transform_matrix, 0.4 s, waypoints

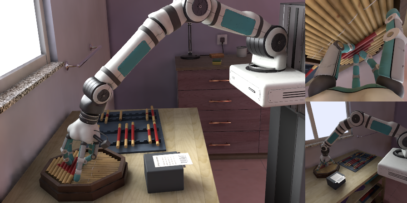R 783 198 63, 37 -4 -93, 91 -18 37, 19, tips 0 -18 146, 97 -31 141, 10 14 146, -10 14 146, -96 -31 142. Base. Camera 649 1249 588, -11 -94 -31, -99 13 -4
matrix: 0.185 0.911 0.369 0.783 0.982 -0.184 -0.037 0.198 0.034 0.369 -0.929 0.063; gripper: 0.019; thumb: 0.000 -0.018 0.146; index: 0.097 -0.031 0.141; middle: 0.010 0.014 0.146; ring: -0.010 0.014 0.146; little: -0.096 -0.031 0.142
base: 0.000 0.000 0.000

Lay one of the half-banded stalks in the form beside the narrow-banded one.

matrix: 0.180 0.915 0.362 0.781 0.983 -0.179 -0.035 0.191 0.032 0.363 -0.931 0.078; gripper: 0.021; index: 0.104 -0.033 0.136; middle: 0.011 0.015 0.146; ring: -0.011 0.015 0.146; little: -0.104 -0.033 0.137
